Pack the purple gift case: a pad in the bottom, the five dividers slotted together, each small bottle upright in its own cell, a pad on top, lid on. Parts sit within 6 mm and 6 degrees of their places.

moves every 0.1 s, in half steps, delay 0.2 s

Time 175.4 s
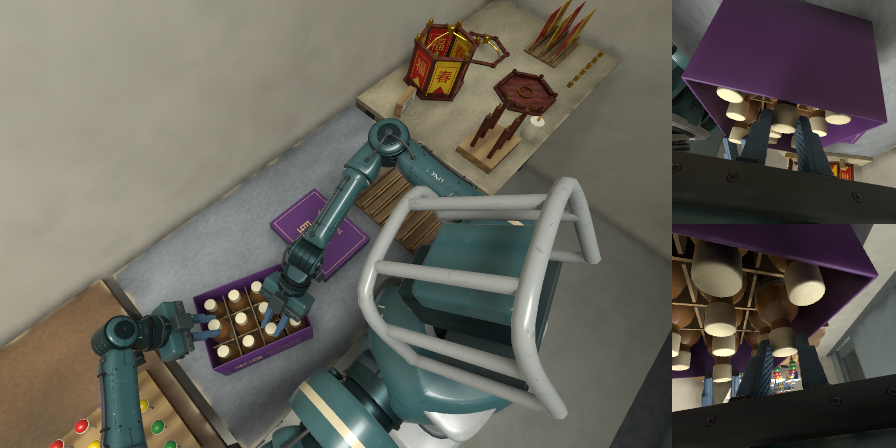C562 R469719295461576448580499440026e534655381 L437718299558576528459498591026e434676214

hold
hold
R500500500500500500514 L500500500500502500515
R500500500500500500507 L500500500500502500507
hold
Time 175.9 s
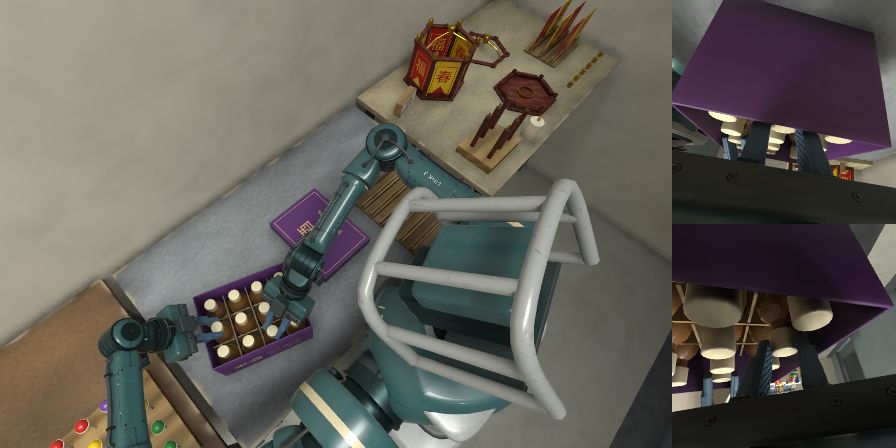C562 R470723295461576448580499440026e534657380 L437722299558576528459498591026e435677215

R502500501
R502492501 L500494500
R500480500 L500482500
R500456500 L500460500
R502430501 L500434500e497476498
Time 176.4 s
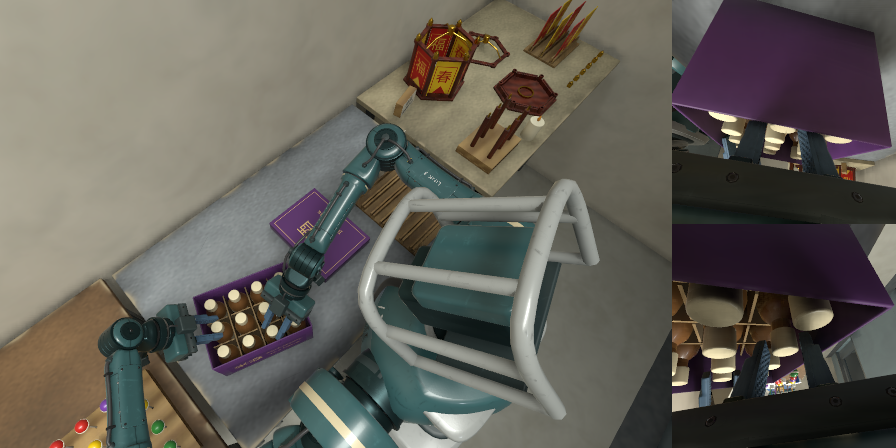C562 R470722295461576448580499440033e534657381 L437722299559576527460498592033e434677215

R514426522503500499500 L500414500498496503515e496468495
R535450558506502495500 L497402501495492507500e496468495
R552476587508502491500 L491398499493486507500
R557488598510502490500 L481400496489482509500
R559494597511502491500e586484545 L465418491486478513500
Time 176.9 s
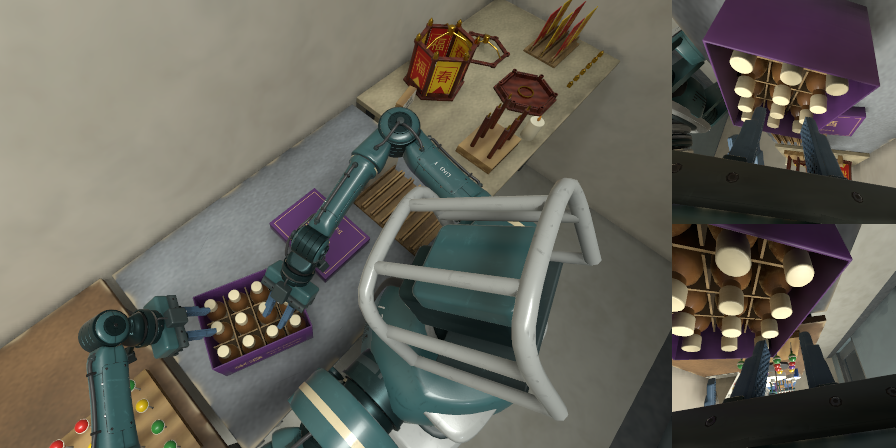C562 R473707301462578450579500439033e540648385 L437703299556578528457498590043e434671214

R559494597511504491500e587482536 L447444485485474514500
R560494600511504491500e592488532 L434470479485472514500
R559494601511502488500e593494528 L426490478484472516500
R560494603511502488500 L421500477483472517500
R561496601512502489500 L419504476483472517500
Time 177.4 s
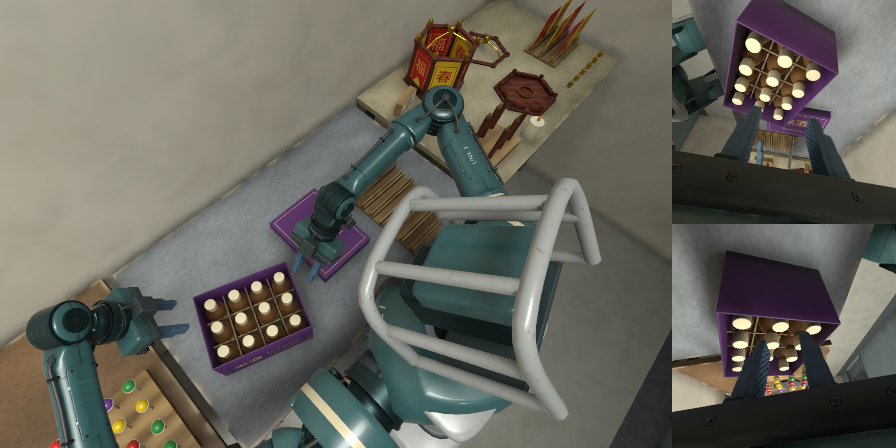C562 R491704330468586460577499436033e569644397 L424684295539588529436503577048e432664216

R560496600511502491500 L421502474484472516500
R560494600511504491500e585500503 L419502473484472516500
R560494600512504489500e577496497 L421504474483474517500
R560494603512504489500e572500494 L421504474485474519500
R560494603511502488500e571506493 L433502478487478515500
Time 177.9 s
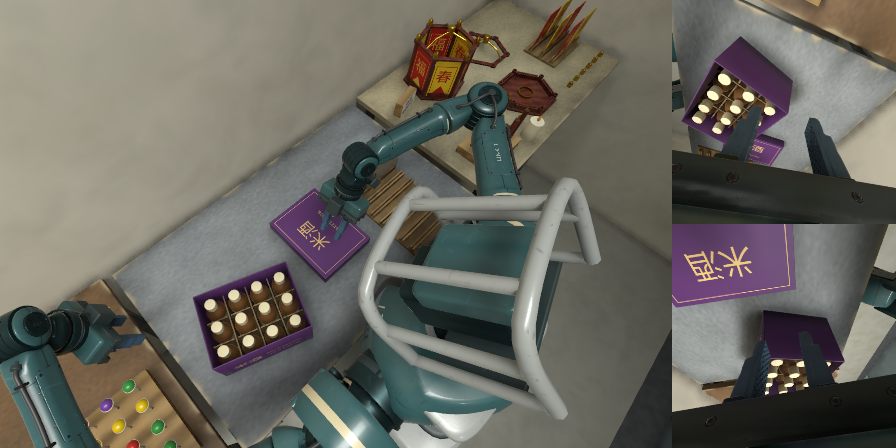C562 R505703354473591468576499435033e589644400 L405685289520595523419503559048e431663218

R560494603511502488500e560508491 L453500484490484510500
R560494603512504489500e554508489 L474502492494490505500
R560494603512504489500e550506488 L490500498498496503500
R561494601512504489500e542506488 L497500501
R560494603512504489500e537506489
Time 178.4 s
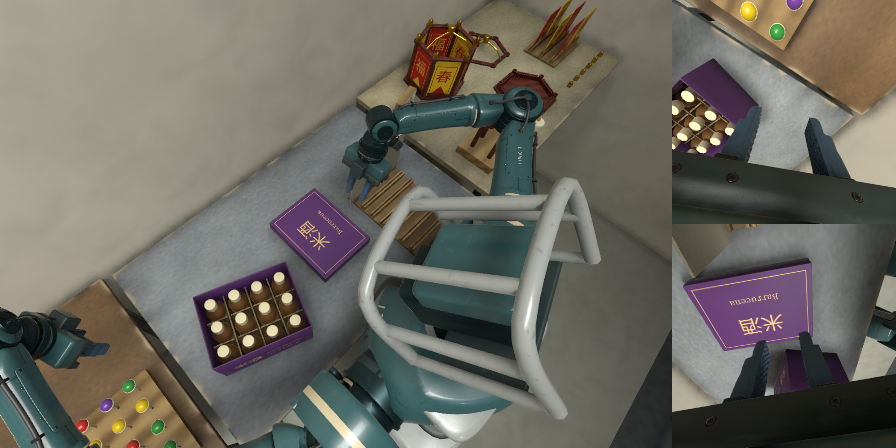C562 R522701380481596479574499432033e607646397 L390685284507599516410499544048e430661222

R560494603512502489500e531506490
R562494604512502489500e526506491
R561494601512504489500e520502492
R561494601512504489500
R558492599511504491500
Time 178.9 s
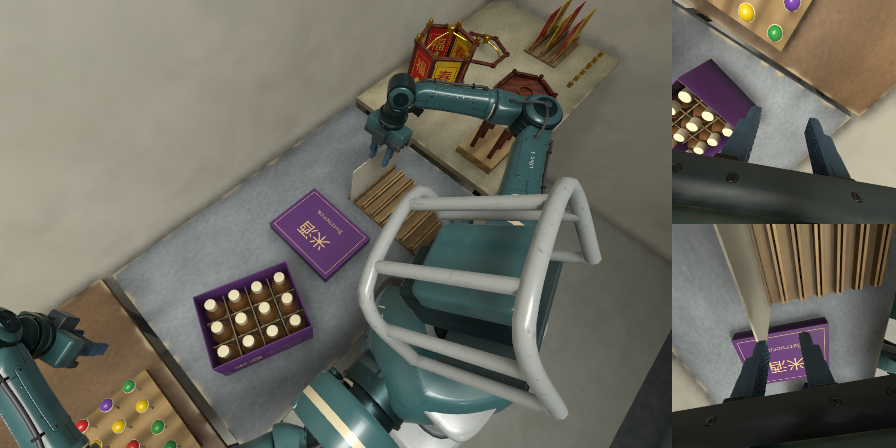C562 R538699407489599489572500430033e616647394 L389685284506599516410499543048e430661222

R556494592511504491500
R545496575508502491500
R531496550506502495500
R517498529505500496500
R506500512
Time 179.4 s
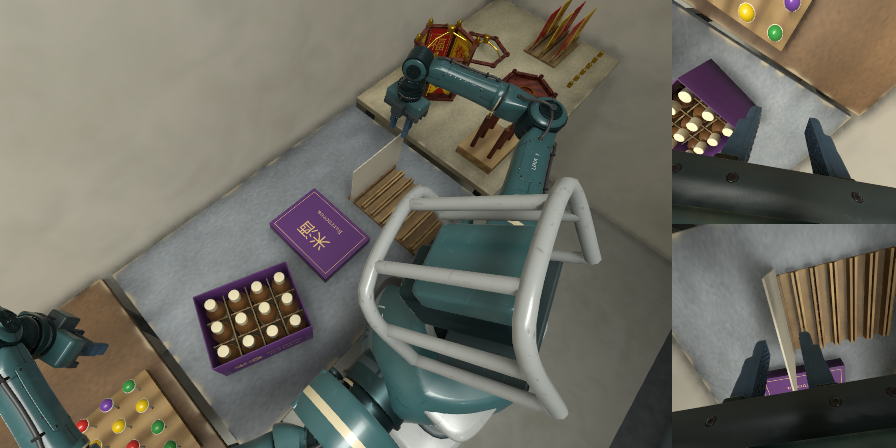C562 R553697431497600498570501428033e618648393 L389685284506599516410498543048e430661222

hold
hold
hold
R495508497
R491518492
R486536485500502500500
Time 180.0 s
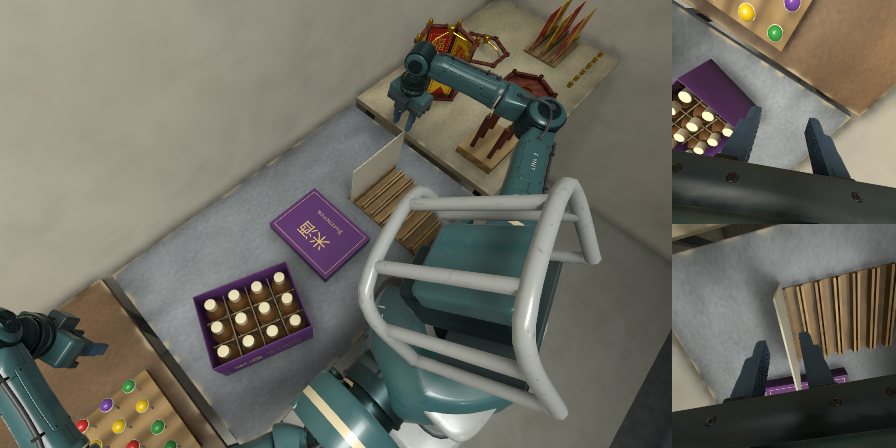C562 R555696435499600500570501428033e618648393 L389685284506599516410499543048e430661222

R483550483
R486554488e496506502
R493550493e496504502
R498536496
R500526500
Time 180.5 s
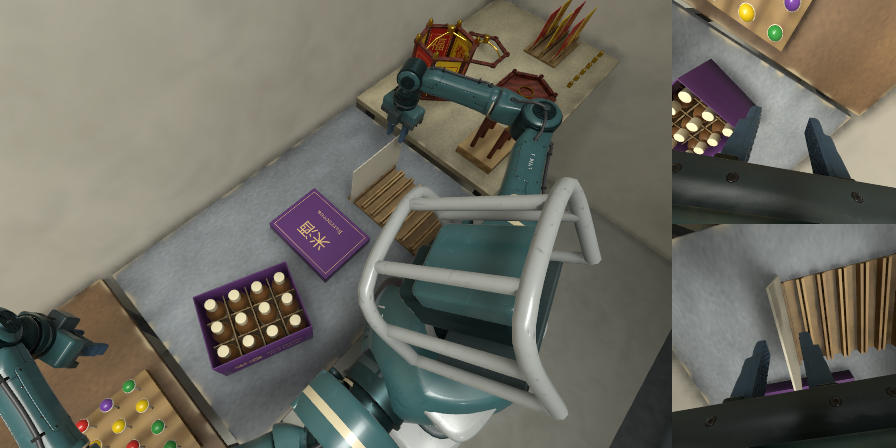C562 R552708432499600500569501428033e617650394 L389685284506599516410499543048e430661222

R500514500
R500504500
hold
hold
R500500500500500500467
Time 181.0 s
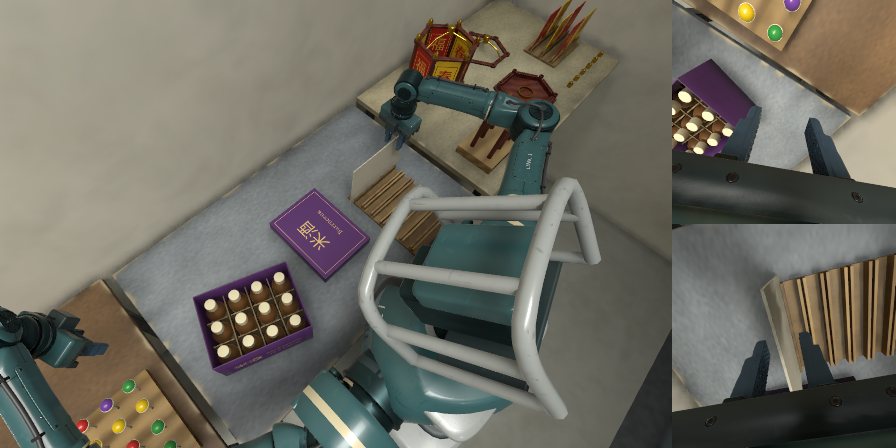C562 R551713431499600500569501428033e617651394 L389685284506599516410499543048e430661222

hold
hold
hold
hold
hold
R500494500 L500496500
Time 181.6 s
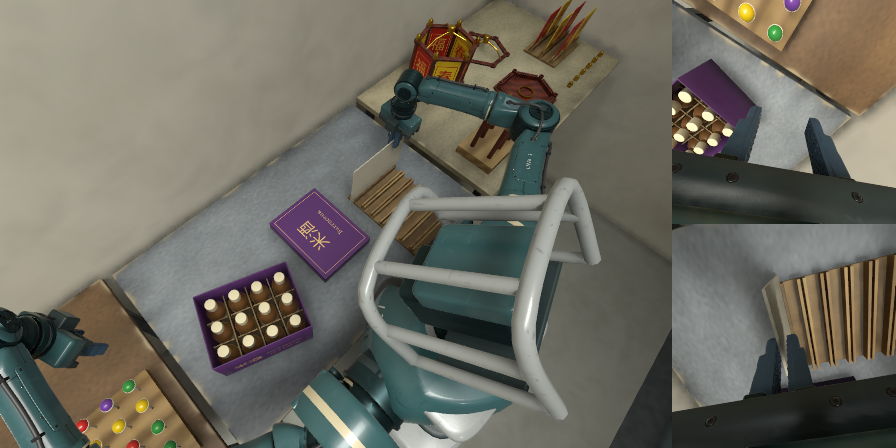C562 R551713431499600500569501428003e617651394 L389685284506599516410499543048e430661222

R500482500 L500490500
R496466499502500501500 L500480500
R487450494507502505500 L500470500
R470450484513504509500 L500470500
R452470471521506515500e504496498 L500476500e499482502
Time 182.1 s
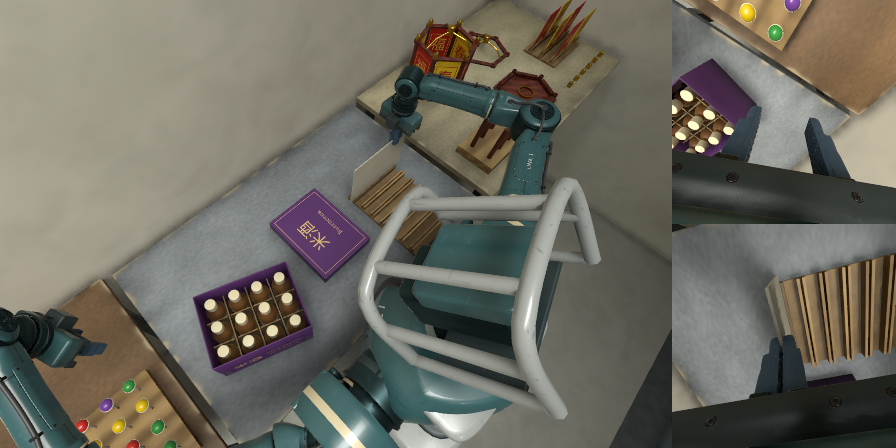C562 R551709431499600500569501428002e617650394 L389683284506599516410499543048e430660223

R439486465526508518500e508492496 L500486500
R437490464528508519500
R436488463530508520500
R434488462528508522500
R436488463527508521500
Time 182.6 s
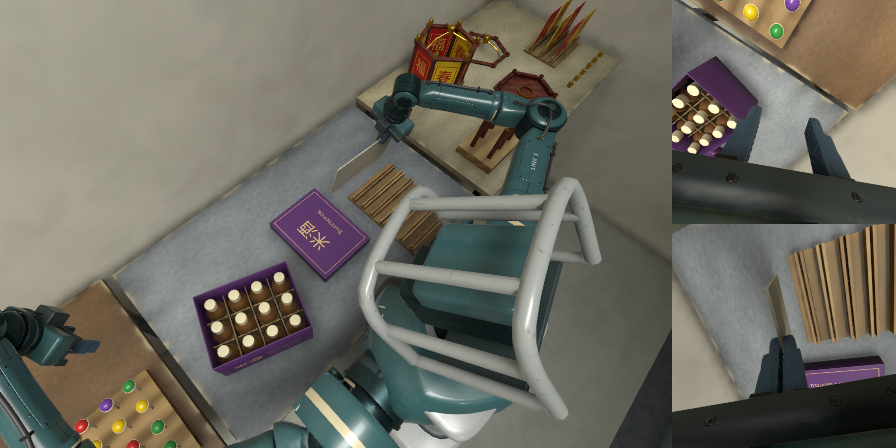C562 R538701424486597521563525426002e618648393 L389678284506599516410499543048e429658224

R436490463528508519500
R436492463528508519500
R437492461528508519500
R439494462528510519500e431486515
R437496461530510520500e421490516
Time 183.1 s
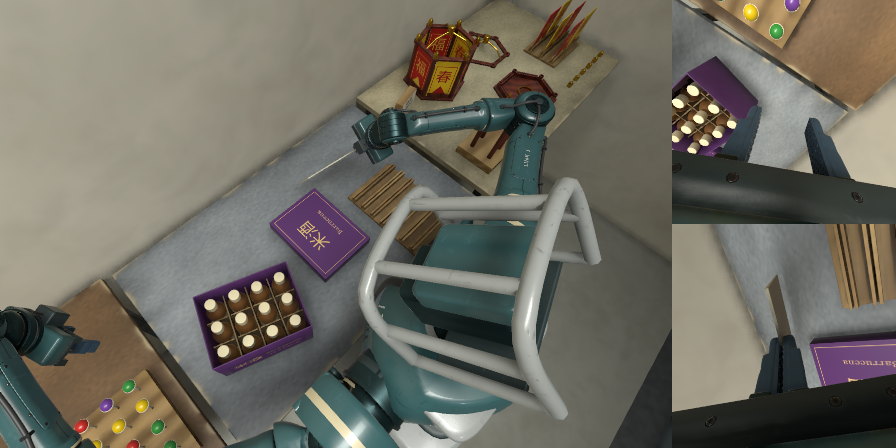C562 R521698414472584547550555433002e610647396 L389678284506599516410499543048e429658224

R437498461530508520500e407496511
R439500462528508519500e401500507
R439500462528508519500e395504500
R440498461528508519500
R440498461528508519500
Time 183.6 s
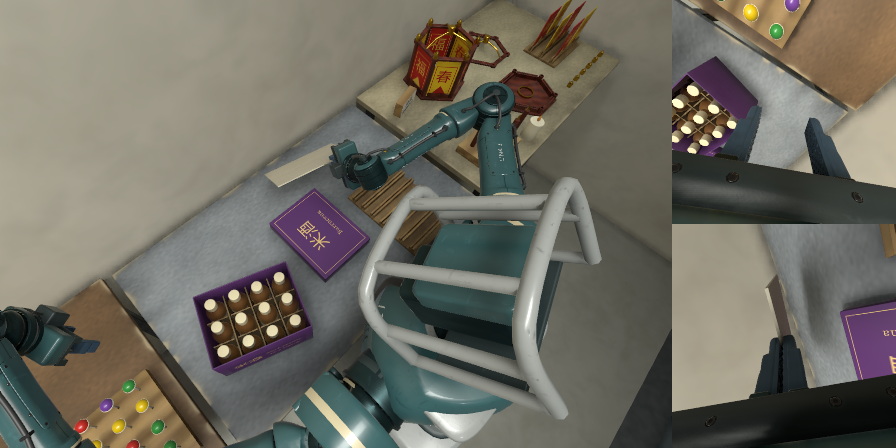C562 R504697404464562570533578447002e588645400 L389678284506599516410499543048e429657224

R441500462528508519500
R451500466525508517500
R465498473516504511500
R480498484510502507500
R492500494
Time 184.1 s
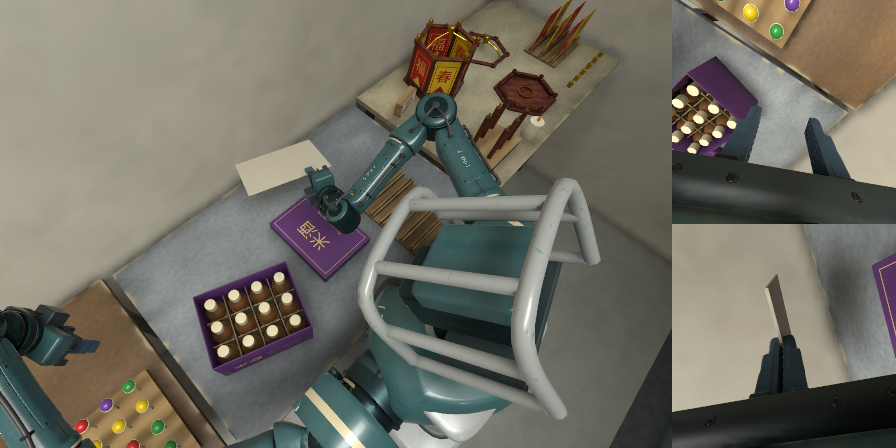C562 R488697394462536585514593467002e559650395 L389678284506599516410499543048e429658224

hold
hold
hold
B498502500
B492505500
B483511500
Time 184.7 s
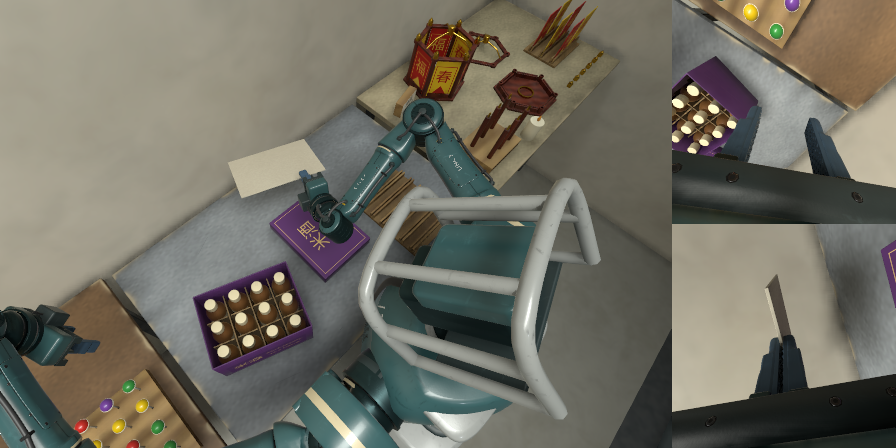C562 R486697392462531587511595471002e555651394 L389678284506599516410499543048e429658224

B474516500
B466521500
B459526501
B453530501
B448533500
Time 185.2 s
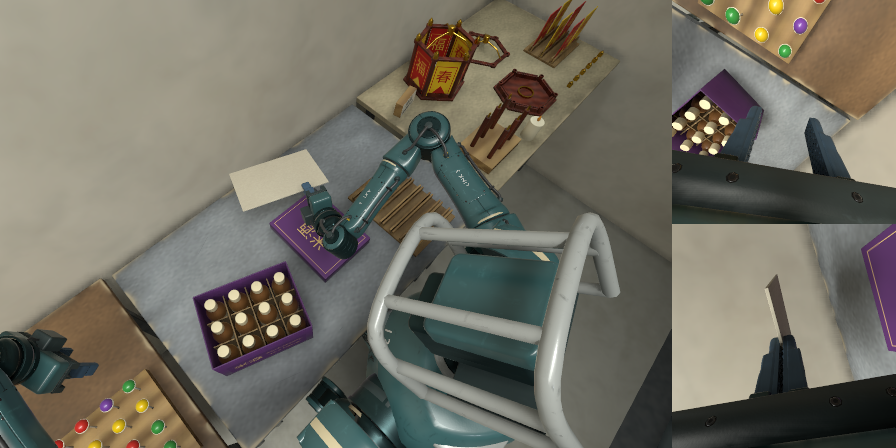C562 R489697377462531587511595471002e558651376 L392678269506599515410499543048e433658207

B445534500
B444535500
B443536501
B444536501
B446534501
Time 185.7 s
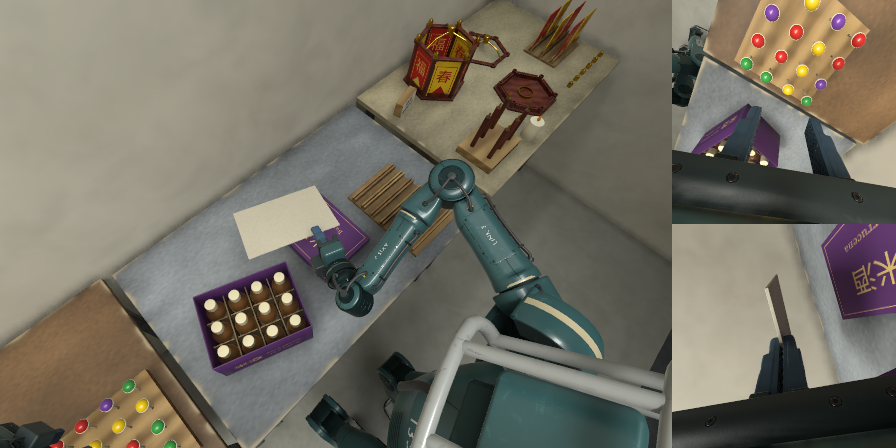C562 R496697343462531587511595471002e565651342 L400678236506599516410499543048e441658172

B449532500
B454529500
B461525500
B468520501
B475515500
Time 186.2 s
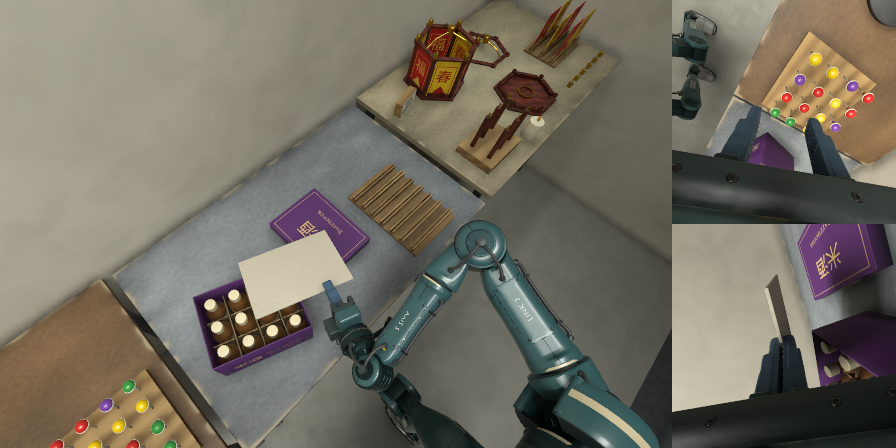C562 R503697311461531587511595471002e572651311 L407678203506599516410498543048e447658141

B484510500
B493505500
hold
hold
hold
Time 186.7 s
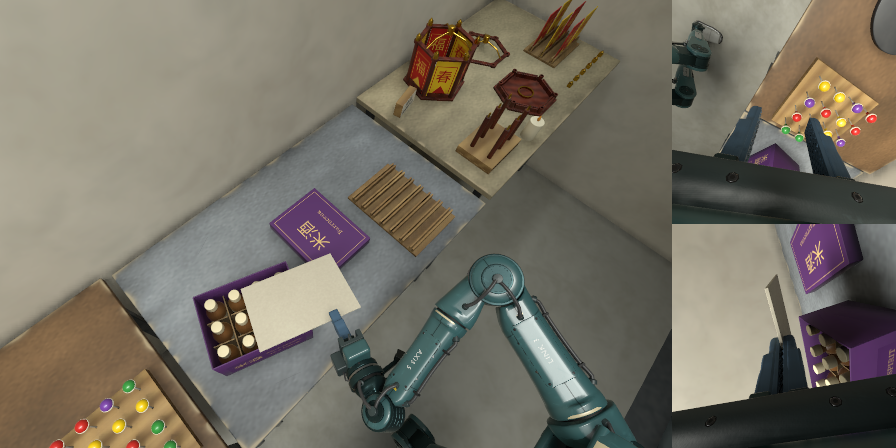C562 R505697300461531587511595471002e574651303 L409678192506599516410498543048e449658132

hold
hold
hold
R491500499
R481500496
R462498491
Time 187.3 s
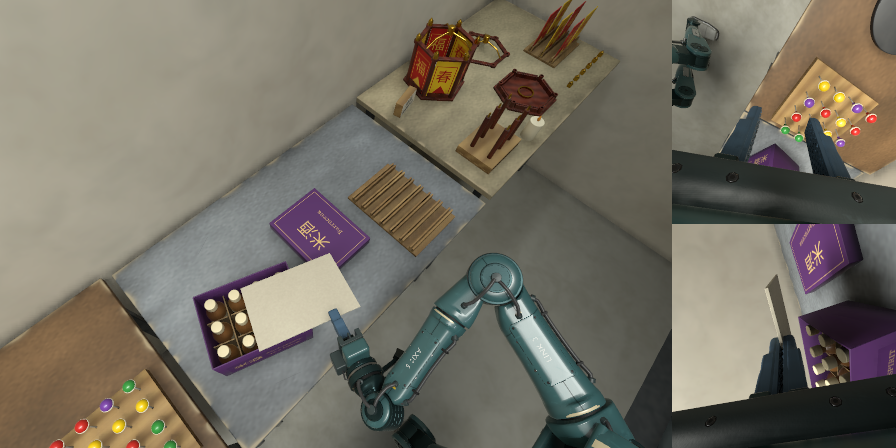C562 R505697300461531587511595471002e574651303 L409678192506599516410499543048e449658133

R448498488
R441498486
R443498487
R458496490
R475498495
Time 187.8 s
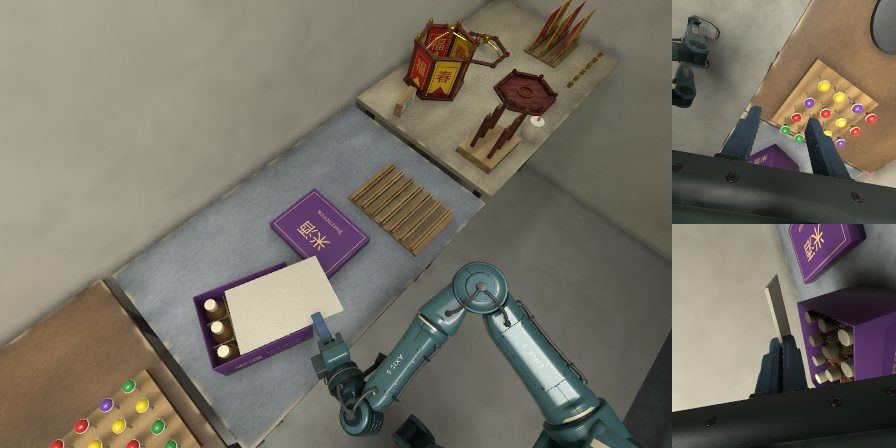C562 R494697298462531587512595471002e566653299 L409678192506599516410499543048e449658133

R488500496
hold
hold
hold
R491504499
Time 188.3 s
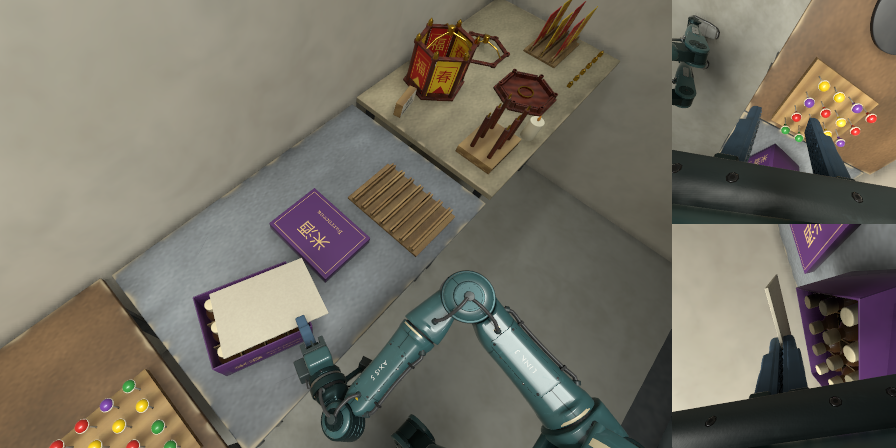C562 R487696297461531587512595471002e561654296 L409678192506599516410499543048e449658133

R481512496
R467522492e472508478
R458526490499500502500e470514477
R461522493e475518480
R475516495e483514486
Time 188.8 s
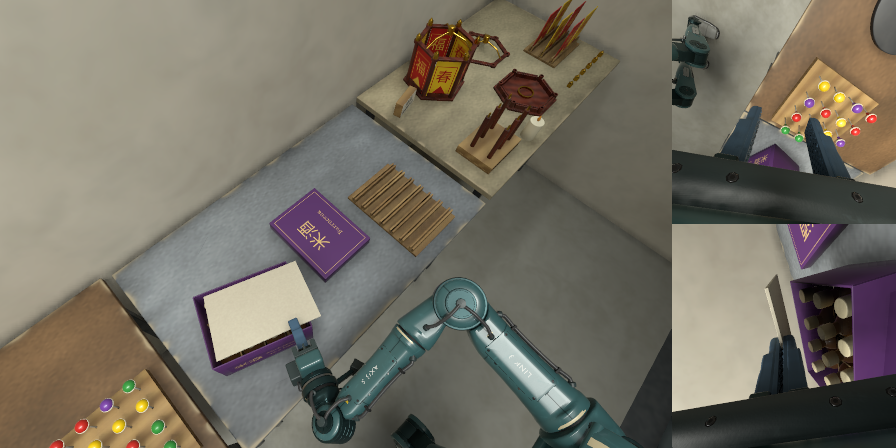C562 R482700296462531587511595471002e558655293 L409678192506599516410499543048e449658133

R490516498e490512493
R494516501e496510499
R498518503e497508498
R497520505
R497516508
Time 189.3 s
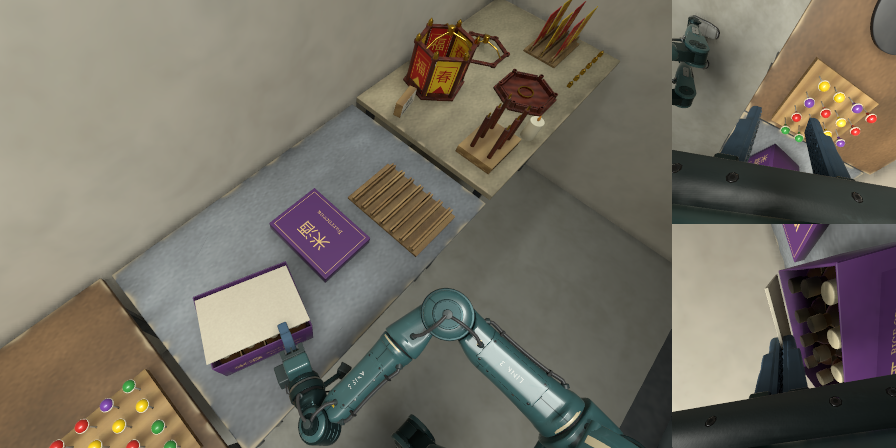C562 R477705295461531587511595470002e553659290 L409678192506599516410499543048e449658133

R497514508
R497510508
R498506506
R499502504
hold
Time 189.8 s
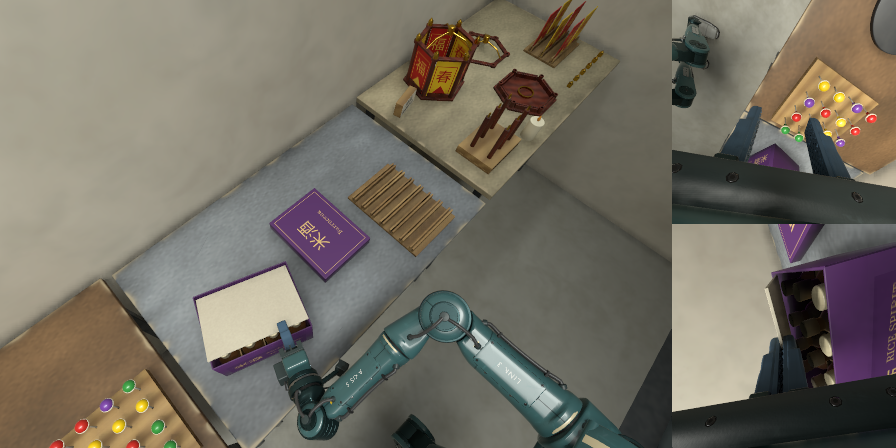C562 R476709297461531587511595470002e553661290 L409678192506599516410499543048e449658133

R500500500
hold
R500500500500500500522
hold
hold
hold
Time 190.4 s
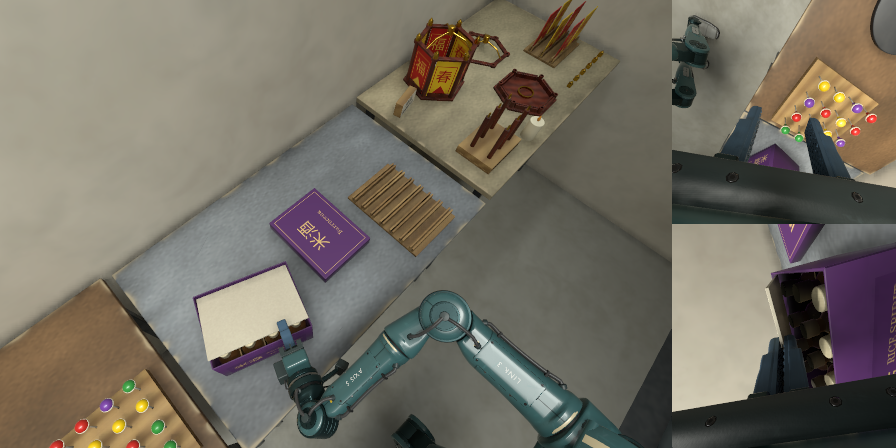C562 R476709297461531587511595470008e553661290 L409678192506599516410499543048e449658133

hold
R500504500494500498500
R500506500486500493500
R500510500476500488500
R500512500470500487500
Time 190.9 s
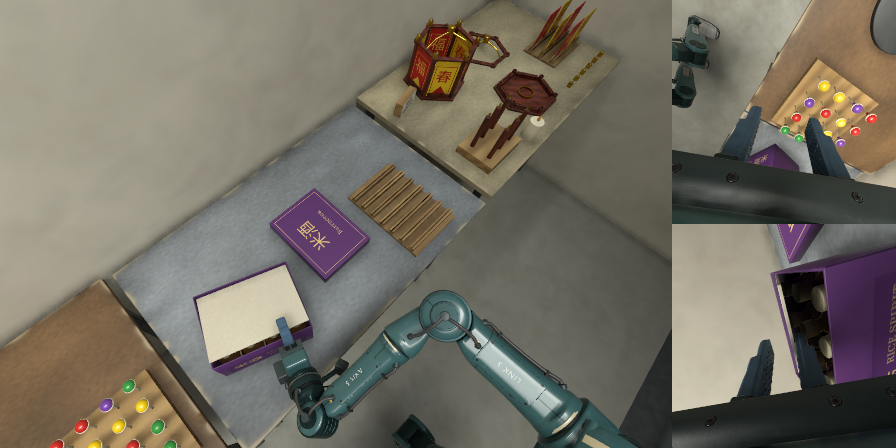C562 R476709297461533586511594469024e554661290 L409678192506599516410499543048e449658133

R501514498466500486500
R501514498467500484500
R501512498473500486500
R501508498480500491500
hold
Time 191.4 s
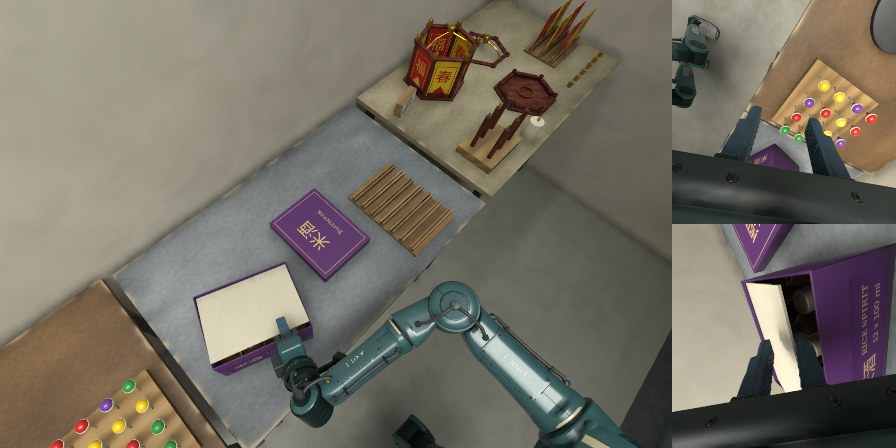C562 R476712297467559574522581445024e557661293 L409678192506599516410499543048e449658133

hold
R500500500500500500500
hold
L502500501500500500532
R503498492 L511500505500498500500e503492492
R507492483 L524500514500496500500e505488486
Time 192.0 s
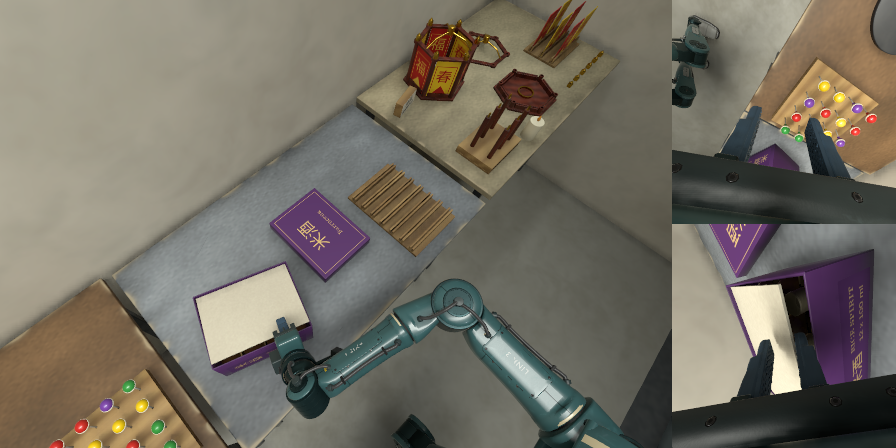C562 R477713297469567568525574438024e558661294 L409678192506599516410499543048e449658133

R509476477 L548500526502492501500e502496490
R512462479498498499540e503476502 L567500537503488499500e502506490
R517460493496490495540e521470515 L583500545503486499500e499504497
R520466509492480490540e538470526 L593498552503484499500
R523488523489474488540 L596500554503484499500
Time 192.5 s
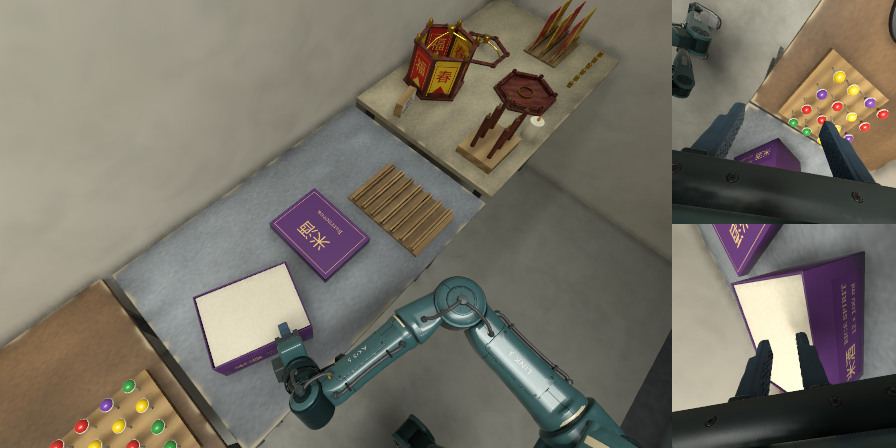C562 R479707292469568567527574438031e558658294 L421678199505598517407498536080e450657130

R524500529487470486536 L593500555503484499500
R526508530489468485500 L594506553501484498500
R526510530489468485500 L594510553502484497500
R524512532487470484500 L593516552504484498500
R526510530487470484500 L593520552503484499500
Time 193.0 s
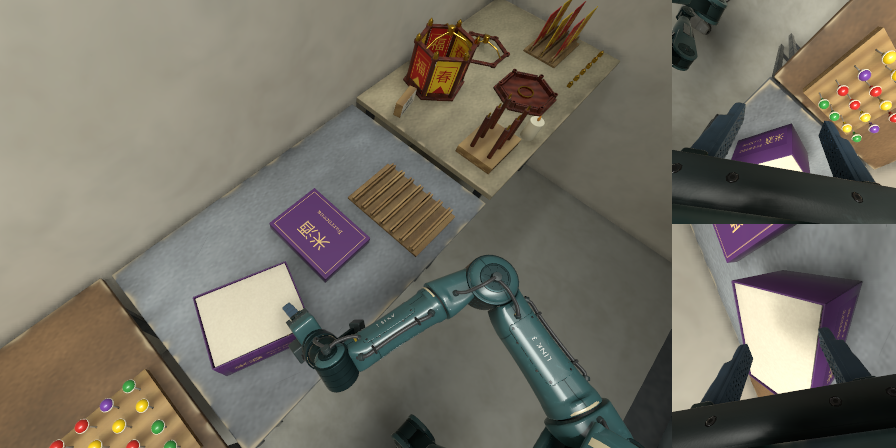C562 R485705299462577551551563442076e572654302 L447678213502598519402498522080e449658134

R527508531489468485500 L591526551503484499500e491502552
R527508531489468485500 L591530551503486499500e492502558
R527510531489468485500 L590532550503486499500e495504567
R528512529489468485500 L590534550503484499500e498504574
R530510530487470484500 L590534550503484499500
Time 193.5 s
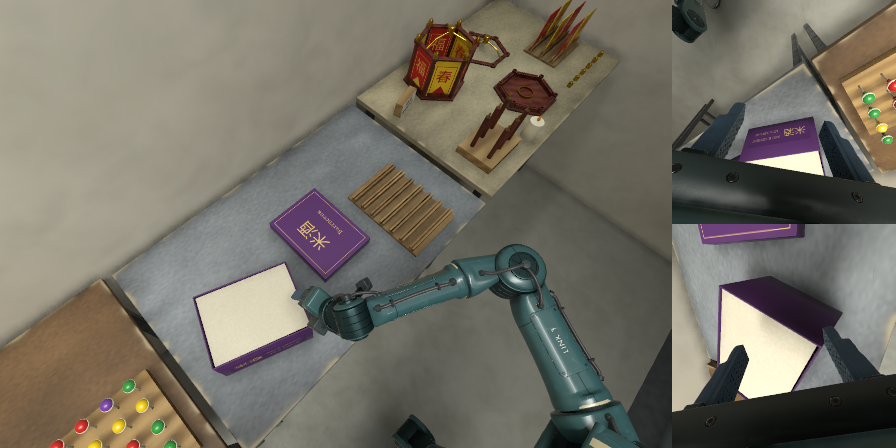C562 R493708307462587530575548454080e585654307 L472685226500598521400498508080e447659147

R530508530487470484500 L590532550503484499500
R528508529489468485500 L588532552504484498500
R530508530489468485500 L590534550504484498500
R530508530490468483500 L588534549503484499500
R530508530490468483500 L588532549503484499500
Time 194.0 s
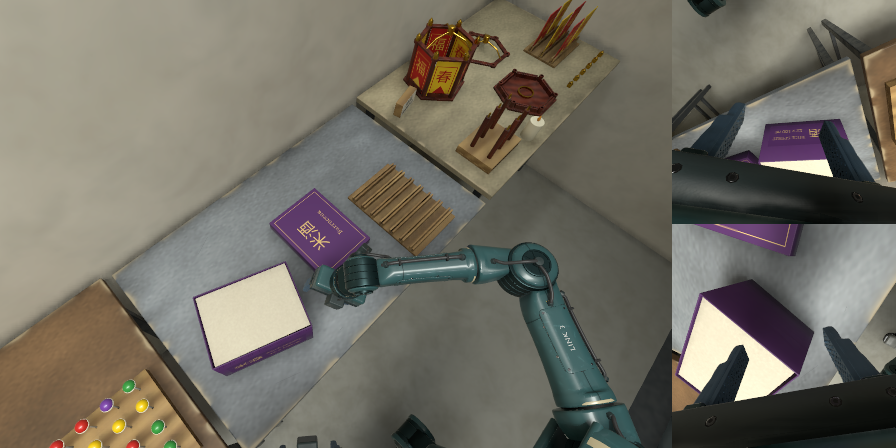C562 R500710315469595510591532475080e592655309 L496694240498597523400500492080e449660170

R530508530489468485500 L590532550503484499500
R530508530489468485500 L590534550503484499500
R530508530489468485500 L590534550503486499500e558508584
R530506530489468485500 L590534550503486499500e566508580
R532506532489468485500 L590532550503484499500e571508576
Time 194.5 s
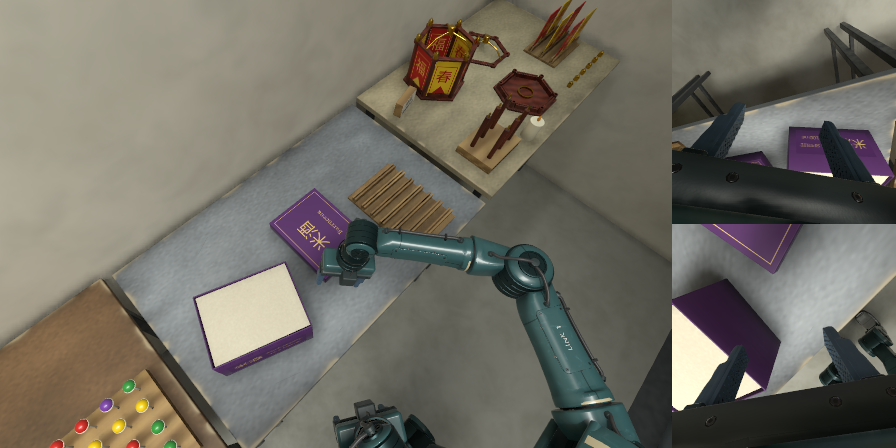C562 R509712323483598493599517501080e591657309 L521704253495597524403500477080e461664196

R532508532489468485500e464506492 L588532549503484499500
R533506533489470485500e461500490 L580530546503486499500
R532502532490470483500 L572526540503488499500
R525506524492476487500 L553520529503492499500
R517504517494482491500 L532510520501494498500
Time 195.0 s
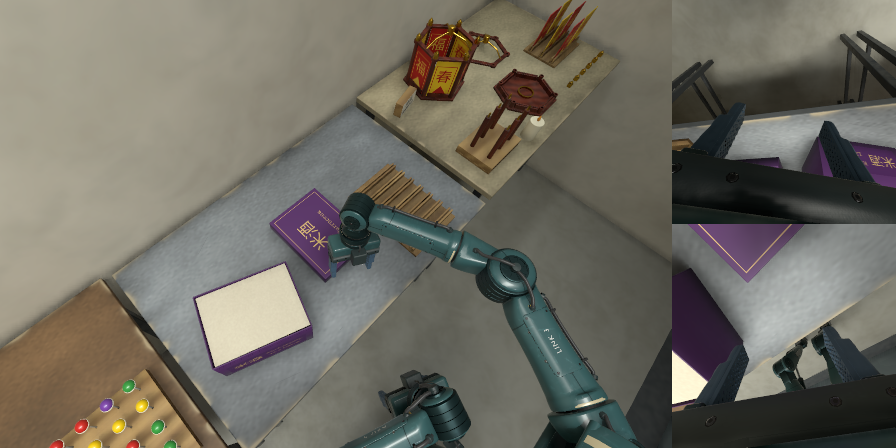C562 R517714332501598479596505528080e583658307 L544712266491597524407501464080e481666216

R510502510 L513506509501498498500
hold
hold
R500500500500500500500
hold
